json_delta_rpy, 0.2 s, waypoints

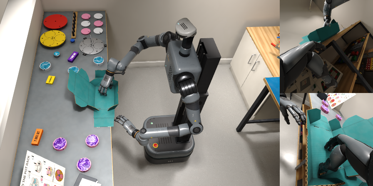R 545 -56 868, 1 0 -100, 61 79 1, 57, tips 17 9 123, 27 82 124, 6 82 124, -16 84 121. L 445 179 762, 46 -52 -72, -47 54 -70, 96, tips 17 19 119, 30 -112 119, 6 -113 121, -19 -113 118. Base. Camera 523 1170 2408, -11 -61 -79, -99 11 5

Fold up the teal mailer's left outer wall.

{"right": {"position": {"x": -0.8, "y": -3.4, "z": -17.4}, "rotation": {"roll": -0.2, "pitch": 0.7, "yaw": 0.2}, "grip": 0.57, "thumb": {"thumb_x": -0.2, "thumb_y": 2.7, "thumb_z": 0.4}, "index": {"index_x": 0.0, "index_y": 0.8, "index_z": 0.2}, "middle": {"middle_x": 0.0, "middle_y": 0.6, "middle_z": 0.0}, "ring": {"ring_x": 0.4, "ring_y": -0.3, "ring_z": 0.0}}, "left": {"position": {"x": 22.1, "y": -0.5, "z": -2.0}, "rotation": {"roll": 0.3, "pitch": 0.3, "yaw": -0.3}, "thumb": {"thumb_x": 0.1, "thumb_y": -0.6, "thumb_z": 0.3}, "index": {"index_x": 0.1, "index_y": 0.0, "index_z": 0.0}, "middle": {"middle_x": 0.0, "middle_y": 0.7, "middle_z": 0.6}}}
